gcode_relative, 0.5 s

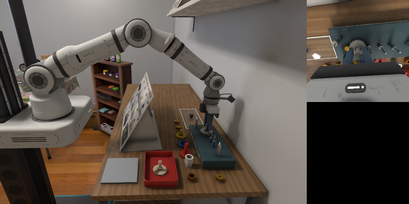R 745 28 886, -1 0 -100, -2 -100 0, 26. Base. Camera 459 -706 1324, 4 92 -39, 100 -4 1

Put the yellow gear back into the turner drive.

G91 G1 X-3.3 Y0.6 Z46.5 A0.2 B0.0 C0.3 S26.1
